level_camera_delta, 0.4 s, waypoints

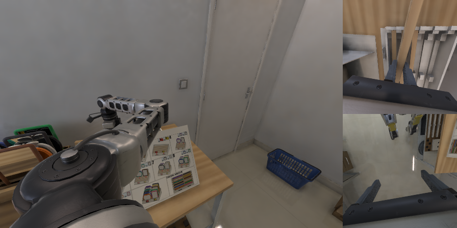R 295 158 -20, 0 100 0, -57 0 82, 110. L -313 386 517, -1 100 -1, -23 0 97, 18. Base. Head 55 25. Camera 562, 0 42 91, 100 0 0

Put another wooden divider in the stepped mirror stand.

R500500500 L557491621500477500482 B500500500
